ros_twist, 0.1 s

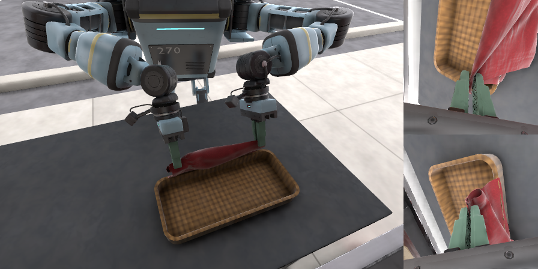R 643 -29 122, 50 12 -86, -83 -22 -51, 3. L 586 210 122, 50 13 -85, -83 -21 -52, 7. Base. Camera 960 -2 552, -69 8 -72, 9 100 2

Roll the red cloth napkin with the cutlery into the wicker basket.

right_twist: {linear: {x: 0.000, y: 0.000, z: 0.000}, angular: {x: 0.00, y: 0.00, z: 0.00}}
right_gripper: {position: 0.000}
left_twist: {linear: {x: 0.005, y: 0.008, z: 0.003}, angular: {x: -0.02, y: 0.02, z: 0.00}}
left_gripper: {position: 0.007}
cmd_vel: {linear: {x: 0.000, y: 0.000}, angular: {z: 0.00}}
